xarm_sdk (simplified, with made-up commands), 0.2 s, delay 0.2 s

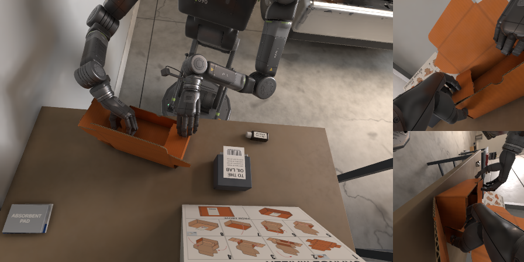R 584 -166 841, 67 11 -73, -25 97 -8, 27, tips 15 25 124, 21 67 125, 4 67 125, -12 68 121, -27 70 109. L 500 41 872, 42 18 -89, -89 -9 -44, 49, tips 15 -17 124, 21 -78 125, 4 -83 125, -13 -74 121, -28 -75 109. Base. Camera 823 119 1570, -42 -4 -90, -31 95 10
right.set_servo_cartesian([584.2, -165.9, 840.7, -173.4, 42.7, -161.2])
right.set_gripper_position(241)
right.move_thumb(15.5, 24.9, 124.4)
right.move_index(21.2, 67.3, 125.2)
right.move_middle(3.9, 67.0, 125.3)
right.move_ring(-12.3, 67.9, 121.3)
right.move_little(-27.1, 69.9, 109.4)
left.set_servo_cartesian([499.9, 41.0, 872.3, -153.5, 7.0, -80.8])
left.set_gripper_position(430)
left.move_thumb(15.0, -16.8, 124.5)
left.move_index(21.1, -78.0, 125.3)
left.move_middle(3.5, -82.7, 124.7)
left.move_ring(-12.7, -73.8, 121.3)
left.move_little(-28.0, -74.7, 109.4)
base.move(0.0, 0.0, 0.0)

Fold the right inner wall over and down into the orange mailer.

right.set_servo_cartesian([554.4, -171.3, 876.6, -176.9, 40.3, -165.9])
right.set_gripper_position(499)
right.move_thumb(15.4, 8.1, 124.4)
right.move_index(21.2, 84.3, 125.2)
right.move_middle(3.8, 85.1, 125.3)
right.move_ring(-12.3, 82.0, 121.4)
right.move_little(-27.1, 87.1, 109.4)
left.set_servo_cartesian([499.2, 42.9, 857.9, -155.9, 7.1, -81.1])
left.set_gripper_position(298)
left.move_thumb(15.2, -18.6, 124.4)
left.move_index(21.4, -77.0, 125.3)
left.move_middle(4.5, -75.5, 124.9)
left.move_ring(-12.2, -73.0, 121.2)
left.move_little(-28.0, -74.5, 109.4)
base.move(0.0, -0.1, 0.0)
